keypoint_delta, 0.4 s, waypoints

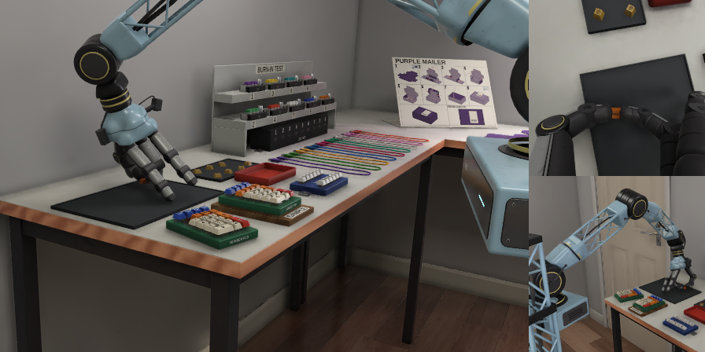R -239 322 1227, 28 93 26, 72 -2 -69, 10, tips 0 -19 158, 30 118 163, 0 15 160, -30 117 163. Camera 340, 1 24 97, 100 -4 0

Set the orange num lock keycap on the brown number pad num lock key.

R500495500507501493492501508t500502499i500500500m500497499r500495504
